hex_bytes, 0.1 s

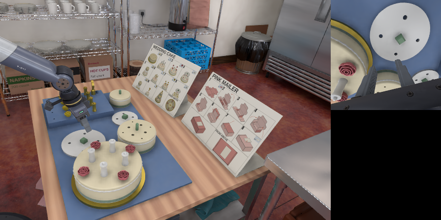R -264 594 780, 22 97 14, -60 2 80, 40. Base. Camera 1502, 5 53 84, 100 -9 0

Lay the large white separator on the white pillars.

80B89086C7C683B734A3D800800800
